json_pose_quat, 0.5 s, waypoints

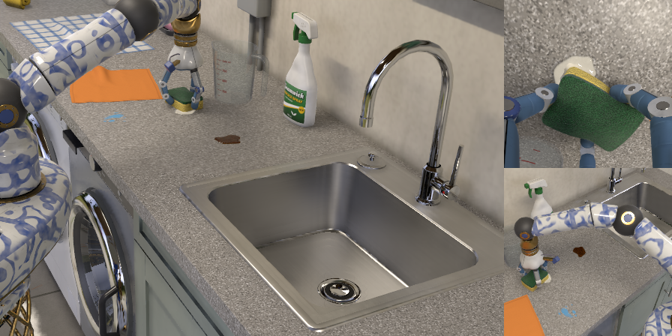R 638 -168 931, 0 0 -100, 57 82 -1, 60, tips 0 -41 147, 32 17 147, -32 18 147. Camera -1148 -833 1697, 86 23 -45, 28 -96 5
{"arm": {"position": [0.638, -0.168, 0.931], "rotation": [0.001, -0.300, -0.954, 0.003], "gripper": 0.060, "thumb": [0.000, -0.041, 0.147], "index": [0.032, 0.017, 0.147], "middle": [-0.032, 0.018, 0.147]}}

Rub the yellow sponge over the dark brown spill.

{"arm": {"position": [0.630, -0.182, 0.929], "rotation": [0.000, -0.299, -0.954, 0.003], "gripper": 0.045, "thumb": [0.000, -0.038, 0.146], "index": [0.027, 0.015, 0.146], "middle": [-0.027, 0.015, 0.146]}}
